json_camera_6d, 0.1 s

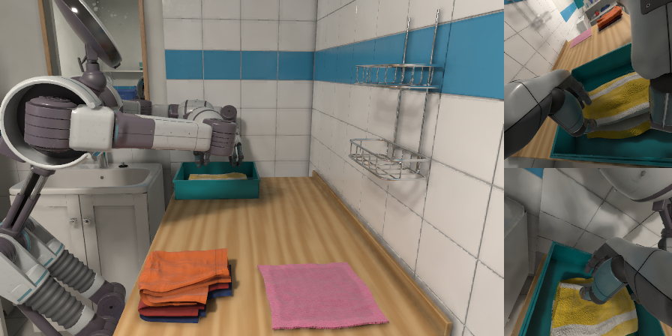R -251 -25 1742, -2 97 22, 24 -21 95, 36, tips 21 30 153, 29 86 155, 6 86 154. L -91 -28 1759, 1 97 22, -39 -20 90, 36, tips 21 -30 153, 30 -86 154, 5 -86 154. Base. Camera 543, 1 -96 -26
{"right": {"position": [-0.251, -0.025, 1.742], "rotation": [-0.970, -0.070, 0.231, 0.241, -0.212, 0.947], "gripper": 0.036, "thumb": [0.021, 0.030, 0.153], "index": [0.029, 0.086, 0.155], "middle": [0.006, 0.086, 0.154]}, "left": {"position": [-0.091, -0.028, 1.759], "rotation": [-0.922, 0.091, -0.377, -0.388, -0.203, 0.899], "gripper": 0.036, "thumb": [0.021, -0.030, 0.153], "index": [0.030, -0.086, 0.154], "middle": [0.005, -0.086, 0.154]}, "base": [0.000, 0.000, 0.000]}

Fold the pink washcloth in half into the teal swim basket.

{"right": {"position": [-0.250, -0.043, 1.733], "rotation": [-0.964, -0.072, 0.254, 0.264, -0.229, 0.937], "gripper": 0.036, "thumb": [0.021, 0.030, 0.153], "index": [0.030, 0.086, 0.155], "middle": [0.006, 0.086, 0.155]}, "left": {"position": [-0.090, -0.045, 1.751], "rotation": [-0.913, 0.096, -0.397, -0.409, -0.202, 0.890], "gripper": 0.037, "thumb": [0.021, -0.030, 0.153], "index": [0.030, -0.087, 0.154], "middle": [0.005, -0.087, 0.155]}, "base": [0.000, 0.000, 0.000]}
